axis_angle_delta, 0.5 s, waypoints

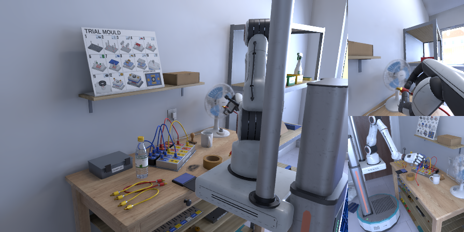R 474 -499 290, 77 -25 -58, 12 -84 53, 0, tips 25 52 154, 26 80 156, 9 64 89, -14 61 80, -32 59 72. Base. Camera -325 842 641, 65 -71 -25, -74 -68 0

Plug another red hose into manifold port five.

position: 1.2 3.9 1.8; rotation: -0.15 0.44 0.89 31.6; thumb: 0.6 2.8 -1.6; index: 0.6 -2.8 -2.0; middle: 0.0 0.0 0.0; ring: 0.0 0.0 0.0; little: 0.1 0.0 0.0
base: 0.0 0.0 0.0
